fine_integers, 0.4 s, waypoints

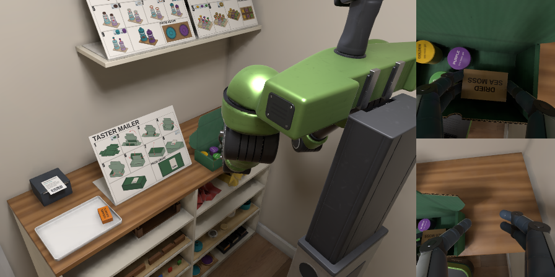R 692 -382 1013, 57 10 -82, 18 -98 0, 49, tips 0 -34 146, 12 33 147, -12 33 146. L 640 -224 910, 37 7 -93, 19 -98 0, 69, tips 0 42 145, 12 -44 146, -12 -44 147. Base. Camera -342 670 1845, 65 -51 -56, -58 -81 6
69220,-38191,101281,-29362,-2599,-9279,4950,0,-3375,14562,1151,3279,14685,-1151,3290,14639,64043,-22406,91044,-30314,-2876,-5866,6861,0,4181,14501,1151,-4387,14646,-1151,-4393,14662,0,0,0

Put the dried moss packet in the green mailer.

69208,-38156,101299,-29372,-2612,-9277,4991,0,-3379,14566,1151,3306,14687,-1151,3258,14639,64309,-22357,88031,-30373,-2896,-5932,6978,0,4361,14507,1151,-4547,14646,-1151,-4555,14661,-5,13,2
